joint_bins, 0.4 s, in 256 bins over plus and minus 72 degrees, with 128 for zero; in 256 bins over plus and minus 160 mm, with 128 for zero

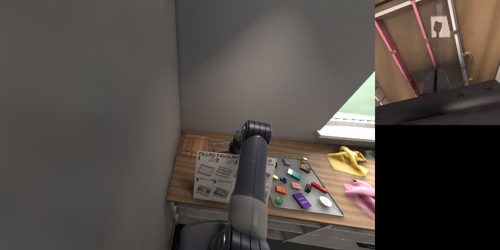R joints 21 72 58 0 50 62, 601 -201 21, 0 0 -100, -99 -12 0, 3. Torso joints 589. Base. Camera 27 152 825, 77 -1 -64, -1 -100 0

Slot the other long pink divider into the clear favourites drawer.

128 128 128 128 128 128 43 128 128 128 128
